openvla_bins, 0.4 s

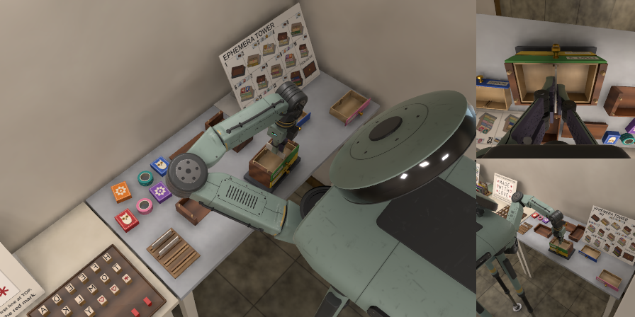R 122 -33 1365, -9 54 84, -62 63 -47, 2. Base. Camera 2005, 0 -59 -81

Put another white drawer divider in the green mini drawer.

128 132 134 124 132 125 1 128 128 128
